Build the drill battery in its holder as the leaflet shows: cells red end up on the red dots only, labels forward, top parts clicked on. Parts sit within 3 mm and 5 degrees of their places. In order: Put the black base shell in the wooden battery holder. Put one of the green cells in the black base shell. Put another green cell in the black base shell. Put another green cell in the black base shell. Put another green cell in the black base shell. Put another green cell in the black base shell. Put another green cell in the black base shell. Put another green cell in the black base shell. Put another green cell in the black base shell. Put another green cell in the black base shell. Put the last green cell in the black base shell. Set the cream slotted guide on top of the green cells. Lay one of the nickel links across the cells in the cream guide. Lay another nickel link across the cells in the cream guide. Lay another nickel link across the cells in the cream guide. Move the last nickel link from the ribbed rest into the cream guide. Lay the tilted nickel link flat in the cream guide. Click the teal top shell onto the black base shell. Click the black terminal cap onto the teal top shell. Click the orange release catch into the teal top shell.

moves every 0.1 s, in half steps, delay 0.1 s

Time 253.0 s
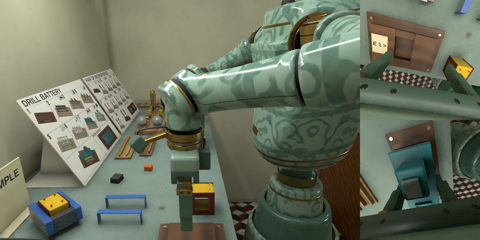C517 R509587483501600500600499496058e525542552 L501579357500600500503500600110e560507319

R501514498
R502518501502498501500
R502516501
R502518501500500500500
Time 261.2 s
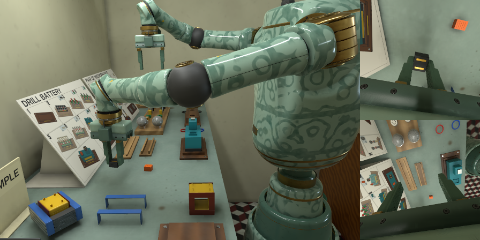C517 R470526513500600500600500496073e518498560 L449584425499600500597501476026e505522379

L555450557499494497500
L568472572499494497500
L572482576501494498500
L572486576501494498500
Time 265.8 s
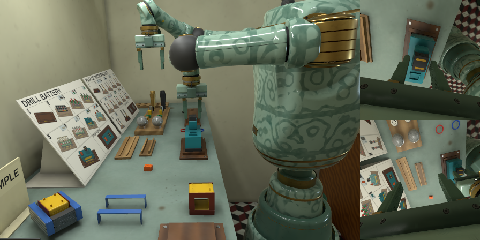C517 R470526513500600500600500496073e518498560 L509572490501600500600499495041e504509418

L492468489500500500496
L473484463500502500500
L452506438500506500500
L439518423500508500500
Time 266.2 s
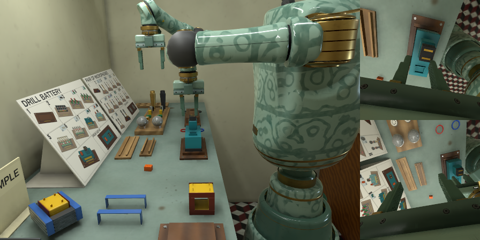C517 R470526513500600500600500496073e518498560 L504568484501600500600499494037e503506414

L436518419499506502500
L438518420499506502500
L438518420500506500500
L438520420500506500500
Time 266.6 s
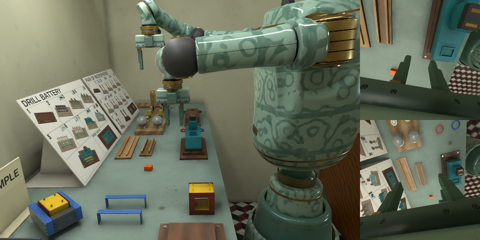C517 R470526513500600500600500496073e518498560 L490572466500600500599500489037e501510397

L436520421499506502500
L436518421497506501500
L439522423497508501500
L453538440499508502500
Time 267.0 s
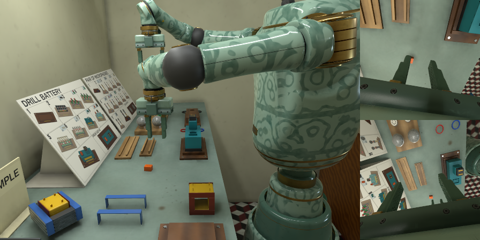C517 R470526513500600500600500496073e518498560 L476577449500600500599500484037e502514383

L470554459500506500500
L487554481
L497542496499500502500
L502526501
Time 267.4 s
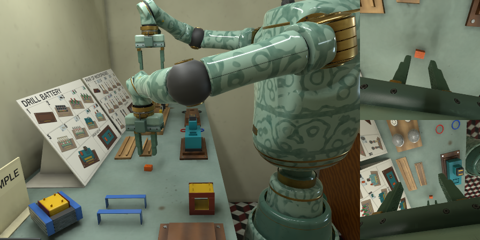C517 R470526513500600500600500496073e518498560 L470588441501600500598499480037e504521379

L502516501
hold
hold
hold
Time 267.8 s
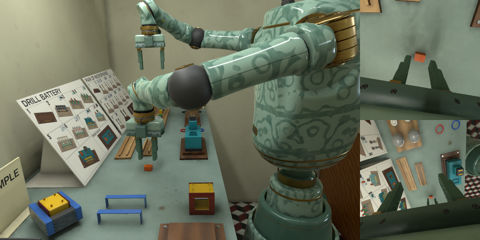C517 R470526513500600500600500496073e518498560 L470591441500600499598500480037e505523379

L501516498502500501500
L500532496502502501500
L500532496
L501524498
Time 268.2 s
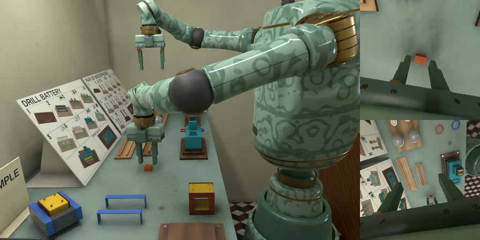C517 R470526513500600500600500496073e518498560 L470596441500600500598500479037e506526379

L502516501
L502510501
hold
L500502500
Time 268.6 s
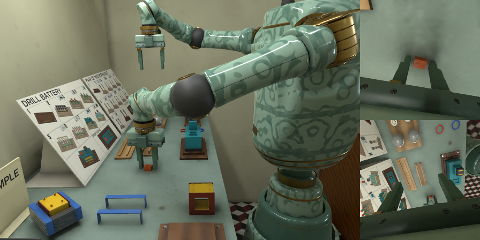C517 R470526513500600500600500496073e518498560 L470599441500600500598500479037e506528380

L500500500502500501463
hold
hold
hold
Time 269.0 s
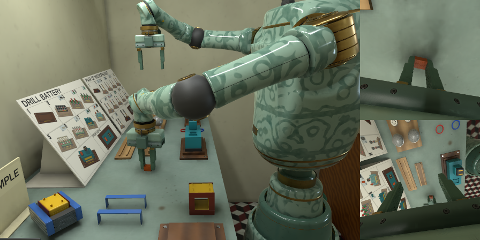C517 R470526513500600500600500496073e518498560 L470599441499600501598501479023e507529379

L502496501
L502480501
L501460498
L501442498498498499500
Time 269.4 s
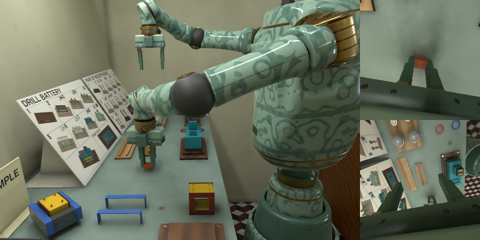C517 R470526513500600500600500496073e518498560 L470595441499600501598501479023e506526378

L504428502498494499500
L515420511500492500500
L529422523500492500500
L551446542499494497500
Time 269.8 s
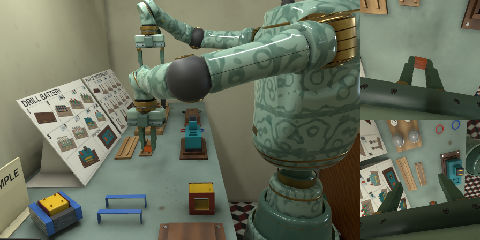C517 R470526513500600500600500496073e518498560 L473578443498600501599502485023e504516377

L568474557499494497500
L577488563498494499500
L577492563501494498500
L577492563501494498500
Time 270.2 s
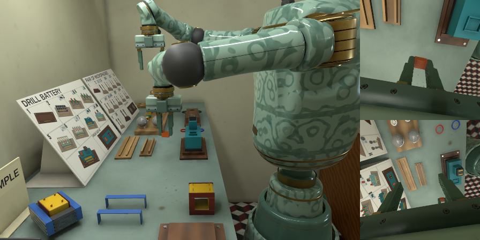C517 R470526513500600500600500496073e518498560 L487575455499600500599501488023e502513383

L577492563500494500500
L572494558500494500500
L563496550501494498500
L545500535501496498500
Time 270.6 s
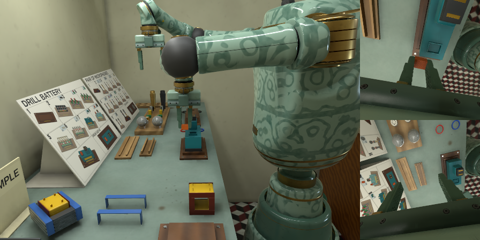C517 R470526513500600500600500496073e518498560 L503574468499600500600501493023e501510395

L529504523
L515508511500498500500
L506510505
hold
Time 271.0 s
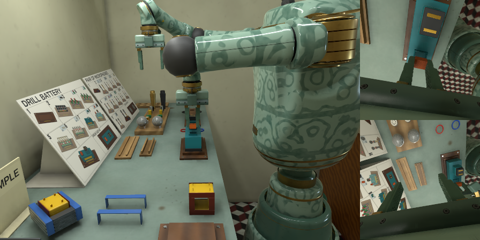C517 R470526513500600500600500496073e518498560 L508575472500600500600500495023e501509401

hold
hold
L499510497501498498500
L500520496501496498500
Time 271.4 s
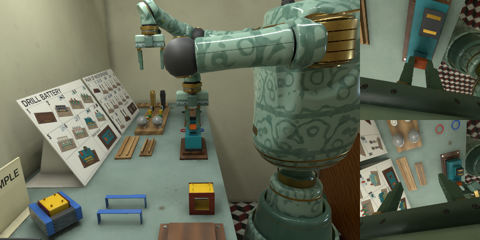C517 R470526513500600500600500496073e518498560 L508576472500600500600500496023e501510401

L500522496
L501518498
L502514501
L502518501
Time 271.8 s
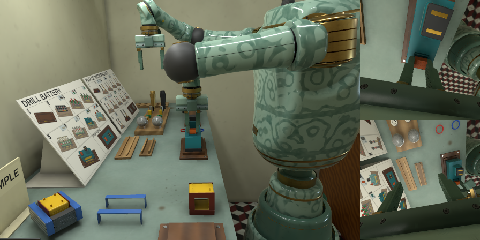C517 R470526513500600500600500496073e518498560 L508579472500600500600500497023e502513401

L502522501
L503526499
hold
L503526499
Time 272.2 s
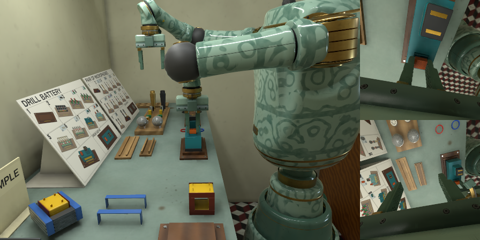C517 R471526513500600500600500496073e518498560 L508580472499600500600501497023e502513401

hold
hold
L501510498
L501496498
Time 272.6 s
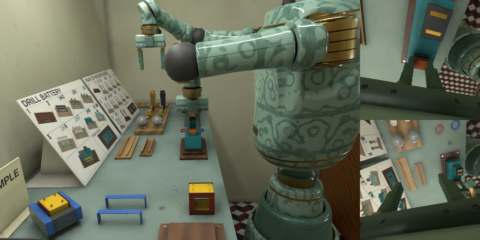C517 R471526513500600500600500496073e518498560 L508580472499600500600501497023e502513401

L503494499
hold
hold
L500498500
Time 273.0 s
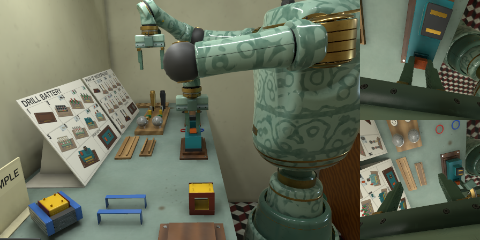C517 R470526513500600500600500496073e518498560 L508579472500600500600500497023e501513400

hold
hold
L501498503
hold
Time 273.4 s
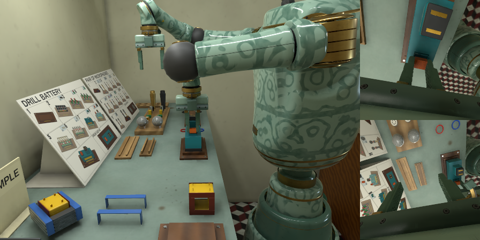C517 R470526513500600500600500496073e518498560 L508579472500600500600500497023e501512400

hold
L500500500
L500504500
L502508501
L502508501
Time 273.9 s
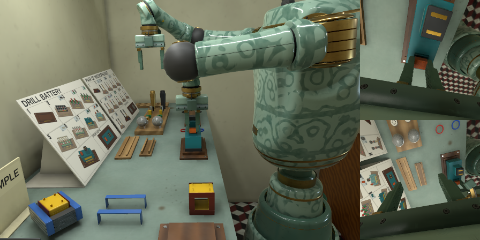C517 R470526513500600500600500496073e518498560 L508579472500600500600500497023e502513401

L500508500e503514499
hold
hold
hold
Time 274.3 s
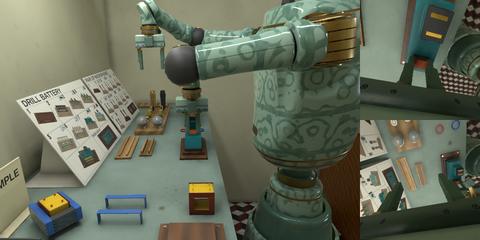C517 R470526513500600500600500496073e518498560 L508581472501600500600499497023e502515401

L501502498500500500514
hold
hold
hold
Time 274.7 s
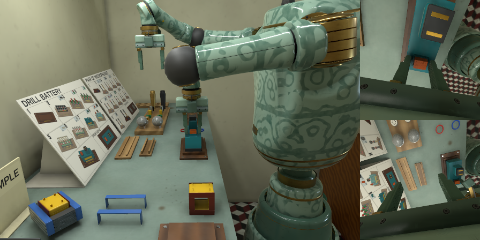C517 R470526513500600500600500496073e518498560 L508581472501600500600499497037e502515401

hold
L500496500
L500494500497502501500
hold
hold
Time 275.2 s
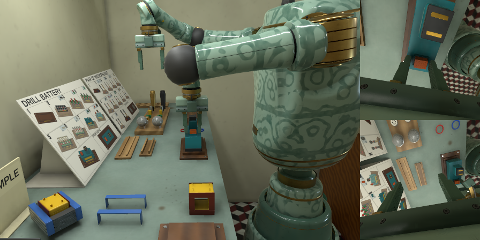C517 R470526513500600500600500496073e518498560 L508580472500600499600500496037e502514401

hold
L503498499502500501463
hold
L500498500500500500500
L500500500
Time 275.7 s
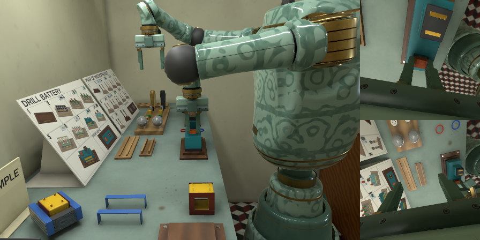C517 R470526513500600500600500496073e518498560 L508580472500600500600500496023e502514401

hold
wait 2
L500506500
L500514500
L500518500
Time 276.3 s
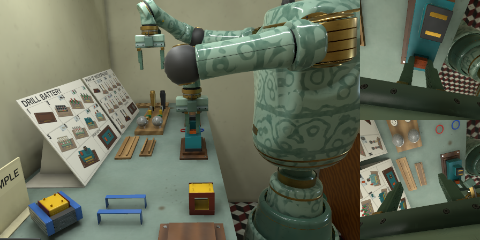C517 R470526513500600500600500496073e518498560 L508580472500600500600500496023e502514401

L500522500
L500522500
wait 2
L500510500
L500498500
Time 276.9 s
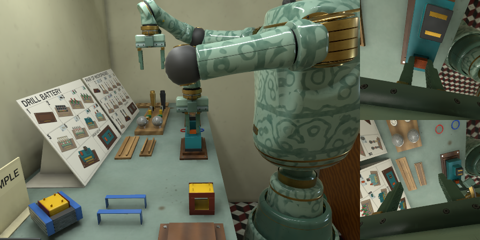C517 R471526513500600500600500496073e518498560 L508581472500600500600500496023e502515401

L500496500
hold
hold
hold
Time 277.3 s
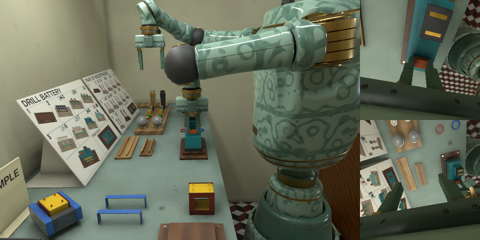C517 R470526513500600500600500496073e518498560 L508581472500600500600500496023e502514401

hold
hold
L500494500
hold
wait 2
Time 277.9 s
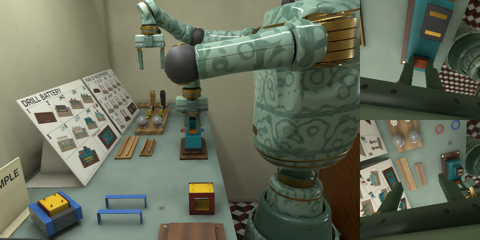C517 R470526513500600500600500496073e518498560 L508580472500600500600500496023e502514401

L500500500
L500502500500500500515
hold
hold
hold
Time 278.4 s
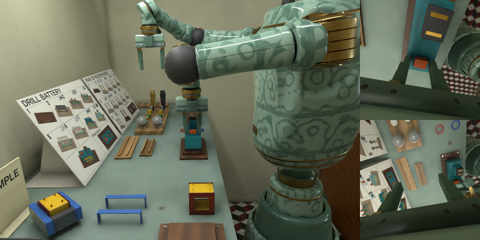C517 R470526513500600500600500496073e518498560 L508581472500600500600500496038e502514401

L503498499
L503482499
L501464498500500500540
L500446487500500500540
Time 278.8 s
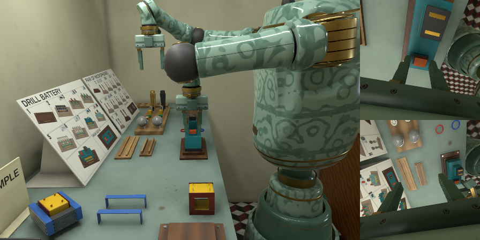C517 R470526513500600500600500496073e518498560 L508577472500600500600500496050e501511401

L500434476500500500530
L499426469
L498420466
L500420467
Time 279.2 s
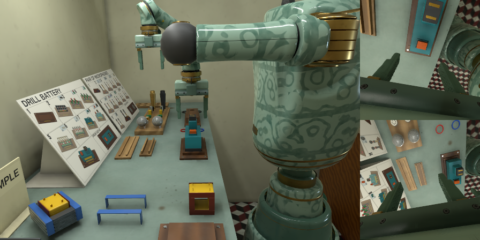C517 R470526513500600500600500496073e518498560 L508563467500600500600500496080e501502396

L502426468e506452469
L499438473
L499454479
L501474489
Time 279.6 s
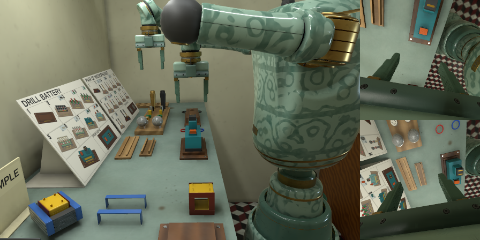C517 R470526513500600500600500496073e518498560 L507548461500600500600500496080e502491389

hold
hold
hold
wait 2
L503502499
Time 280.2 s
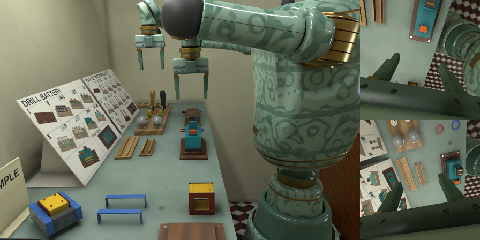C517 R470526513500600500600500496073e518498560 L507546460500600500600500496080e502489388

hold
hold
hold
hold
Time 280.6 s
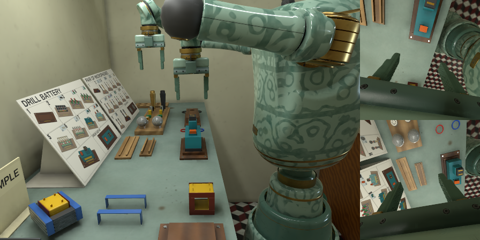C517 R470526513500600500600500496073e518498560 L508547460500600500600500496080e502489388

hold
hold
hold
hold
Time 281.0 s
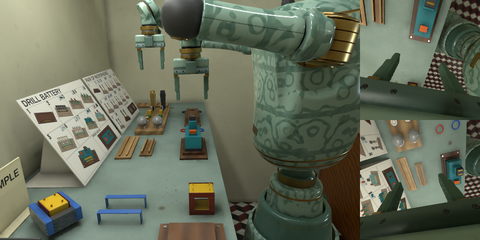C517 R470526513500600500600500496073e518498560 L508547460500600500600500496080e502489388

hold
hold
hold
hold
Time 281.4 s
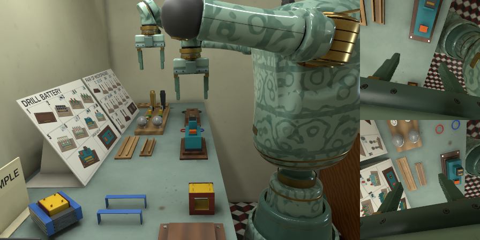C517 R470526513500600500600500496073e518498560 L508547460500600500600500496080e502489388

done
